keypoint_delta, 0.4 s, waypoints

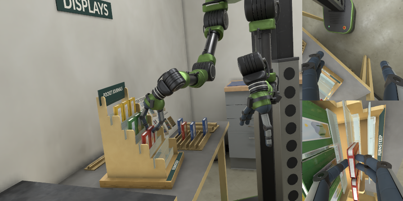R -35 304 1147, -23 97 8, 93 24 -26, 13, tips 0 -16 146, 12 15 146, -12 15 146. L 336 298 925, -5 97 26, 19 26 -95, 126, tips 0 75 145, 12 -74 147, -12 -74 147. Base. Camera 504, -2 16 99, 99 11 0

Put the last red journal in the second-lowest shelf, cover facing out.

R521470529483495504516503495t500490499i500508501m500508501 L500500500 B500500500
